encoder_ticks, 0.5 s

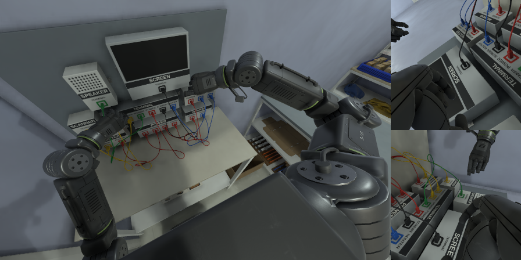R joints 47 72 -35 128 81 -48 -57, 501 -210 1281, 78 -1 -62, 1 100 0, 33, tips 13 8 92, 13 71 93, 6 37 62, -8 34 55, -17 33 50. L joints 11 2 -6 130 33 -63 -102, 539 97 1239, 98 5 -18, -5 100 0, 14, tips 14 -21 90, 14 -58 91, 5 -37 62, -8 -34 55, -18 -33 50. Torso joints 912. Base. Head -25 52. Camera 121 -33 1576, 56 -26 -79, -42 -91 0
2578,2870,1650,3507,2969,1504,1404,33,13,8,92,13,71,93,6,37,62,-8,34,55,-17,33,50,2172,2068,1979,3528,2424,1336,892,14,14,-21,90,14,-58,91,5,-37,62,-8,-34,55,-18,-33,50,912,0,0,2048,1765,2640

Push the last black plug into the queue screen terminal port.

2611,2865,1665,3500,2999,1469,1403,33,12,9,92,13,71,92,6,37,62,-8,34,55,-17,33,51,2173,2068,1979,3528,2424,1336,892,14,14,-21,90,14,-58,91,5,-37,62,-8,-35,54,-18,-33,50,912,0,0,2048,1765,2640
